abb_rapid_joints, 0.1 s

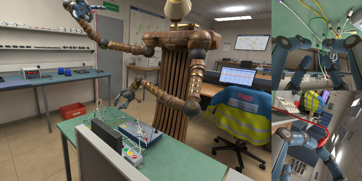R joints 52 92 -44 67 149 -99 -23, 665 -294 858, -12 96 -26, 39 28 87, 4, tips 0 -12 162, 116 0 177, -1 12 163, -116 0 177. L joints 32 46 -94 123 32 -78 -16, 529 -158 185, 33 -49 -81, 26 87 -42, 38, tips 0 29 179, 29 0 179, 0 -29 179, -28 0 179. Torso joints 398. Base. Camera 1219 665 661, -70 -65 -30, -69 72 5
T_ROB_R: MoveAbsJ [51.7,92.4,-44.0,67.0,148.7,-99.0,-23.0], vmax, fine, tool0;
T_ROB_R: g_MoveTo 4.0;
T_ROB_R: Set_thumb [0.0,-11.5,162.5];
T_ROB_R: Set_index [116.3,0.2,176.8];
T_ROB_R: Set_middle [-0.8,12.1,162.6];
T_ROB_R: Set_ring [-115.8,0.1,177.4];
T_ROB_L: MoveAbsJ [31.7,45.7,-94.2,123.4,31.6,-78.3,-15.9], vmax, fine, tool0;
T_ROB_L: g_MoveTo 38.2;
T_ROB_L: Set_thumb [0.0,29.0,178.7];
T_ROB_L: Set_index [28.7,0.0,178.9];
T_ROB_L: Set_middle [-0.2,-28.7,179.0];
T_ROB_L: Set_ring [-28.3,0.4,178.9];
Set_torso [397.9];
Set_base [0.0,0.0,0.0];

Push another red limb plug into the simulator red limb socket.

T_ROB_R: MoveAbsJ [52.2,90.3,-44.0,68.7,147.9,-98.4,-23.3], vmax, fine, tool0;
T_ROB_R: g_MoveTo 0.0;
T_ROB_R: Set_thumb [0.0,2.6,150.2];
T_ROB_R: Set_middle [0.2,-10.5,142.8];
T_ROB_R: Set_ring [-115.7,0.1,177.4];
T_ROB_L: MoveAbsJ [31.5,45.7,-94.1,123.2,31.7,-78.4,-15.8], vmax, fine, tool0;
T_ROB_L: g_MoveTo 38.0;
T_ROB_L: Set_thumb [0.0,28.7,179.4];
T_ROB_L: Set_index [28.4,0.0,179.0];
T_ROB_L: Set_middle [-0.2,-29.0,179.2];
T_ROB_L: Set_ring [-28.6,0.4,179.0];
Set_base [0.0,-0.1,0.0];
